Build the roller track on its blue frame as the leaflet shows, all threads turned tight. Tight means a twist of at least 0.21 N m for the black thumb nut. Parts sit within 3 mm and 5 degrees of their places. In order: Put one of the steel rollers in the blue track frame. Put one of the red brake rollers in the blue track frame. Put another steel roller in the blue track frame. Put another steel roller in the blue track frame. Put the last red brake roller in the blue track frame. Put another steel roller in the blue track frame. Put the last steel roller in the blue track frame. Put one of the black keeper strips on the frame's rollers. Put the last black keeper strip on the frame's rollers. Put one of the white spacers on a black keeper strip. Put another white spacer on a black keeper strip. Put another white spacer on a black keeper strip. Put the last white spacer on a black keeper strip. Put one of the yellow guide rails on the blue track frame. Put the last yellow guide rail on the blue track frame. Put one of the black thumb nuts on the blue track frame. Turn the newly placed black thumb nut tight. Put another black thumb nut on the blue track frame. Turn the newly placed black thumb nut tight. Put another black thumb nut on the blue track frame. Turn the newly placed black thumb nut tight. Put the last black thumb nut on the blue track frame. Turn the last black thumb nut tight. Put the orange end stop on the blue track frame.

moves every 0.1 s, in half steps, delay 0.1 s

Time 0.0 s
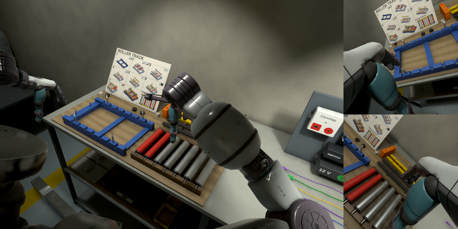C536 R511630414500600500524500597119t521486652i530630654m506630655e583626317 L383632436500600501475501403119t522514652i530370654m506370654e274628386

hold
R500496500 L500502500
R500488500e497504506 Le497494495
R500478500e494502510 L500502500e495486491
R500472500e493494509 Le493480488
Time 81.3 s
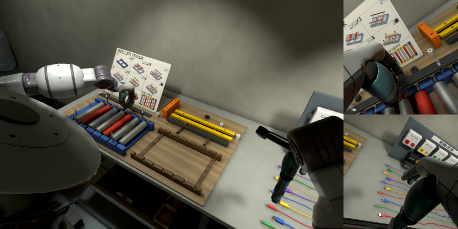C536 R584615344500600500571500570119t521486652i530630654m506630655e593618228 L449669500503600507448507415017t521460653i530423654m506422654e329610423

L500538500499498498500
L499534498t502489497i500508498m500504499
L499526498t501496499i500503499m500501499
L500514500t500501500i500499500m500499500
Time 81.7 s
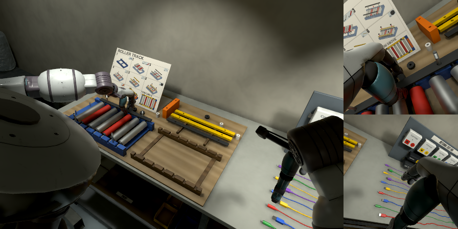C536 R584615344500600500571500570119t521486652i530630654m506630655e593618228 L449676500504600506449507414017t521460653i530423655m506422654e329611424

L500506500
Li500499500m500499500
L500496500t500501500i500499500m500499500
L500488500t500503500i500497500m500497500
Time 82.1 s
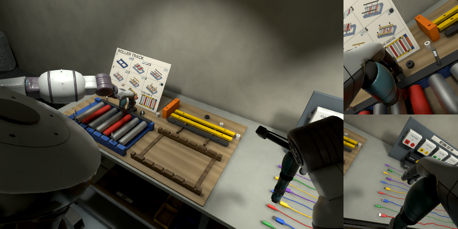C536 R584615344500600500571500570119t521486652i530630654m506630655e593618228 L449678500504600506449507414021t521462653i530421655m506420654e329612424

L500462500t500504500i500497500m500497500
L502432499t500502500i500498500m500499500
L514408501t500502500i500499500m500499500
L530404503i500499500
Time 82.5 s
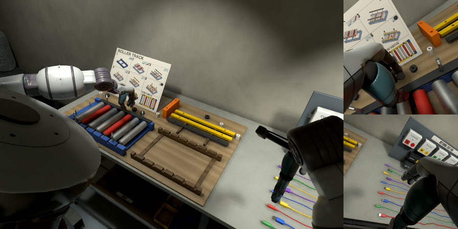C536 R584615344500600500571500570119t521486652i530630654m506630655e593618228 L449668500504600507449508414027t521465653i530419655m506418654e329611423

L565434508502502499500e552516537
L595472512
L612506509503502498500
L614522501503500498500
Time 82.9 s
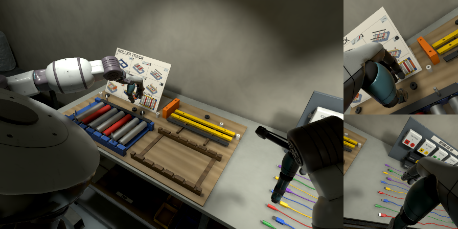C536 R584615343500600500571500570119t521486652i530630654m506630655e593618228 L463656502504600507448509415028t521466653i530418655m506417654e338614430

L610524486505500497500
L608524474
L604524464505500497500e580532530
L606526459e581528527
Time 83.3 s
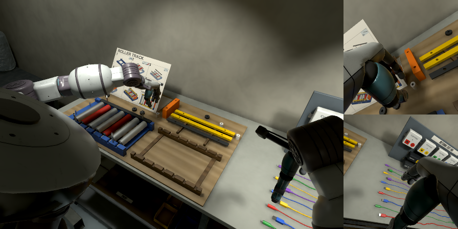C536 R584615344500600500571500570119t521486652i530630654m506630655e594618228 L486661499506599509449511415028t521466653i530418655m506417654e355622438

L605524457505502497500
L604524456
L601526455503502498500
L604524456503500498500
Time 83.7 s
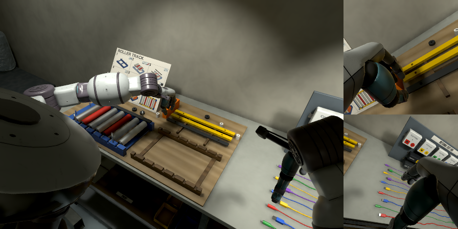C536 R584615344500600500571500570119t521486652i530630654m506630655e594618228 L507666490508599512448514416028t521466653i530418655m506417654e372629443

L604526456505500497500e591528509
L604526456e592524506
L602524457505502497500e592524502
L598526457e590528499
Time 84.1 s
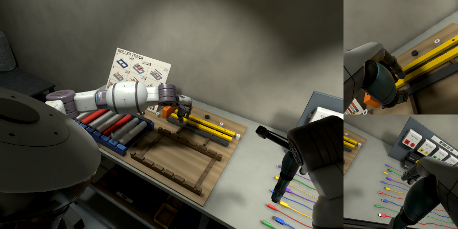C536 R584615344500600500571500570119t521486652i530630654m506630655e593618228 L528671481509599514448517416029t521466653i530418655m506417654e391635445

L578532466e571526495
L551538477502500499500e547524493
L524528490
L507512496
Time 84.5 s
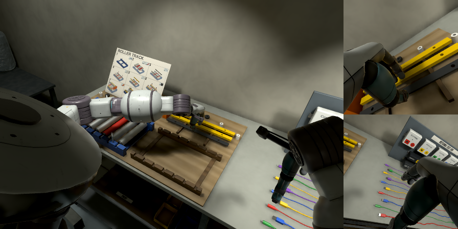C536 R584616344500600500571500570119t521486652i530630654m506630655e593618228 L543678474510598516448518417029t521466653i530418655m506417654e406640444

hold
hold
L500514500502502499500
L502528499
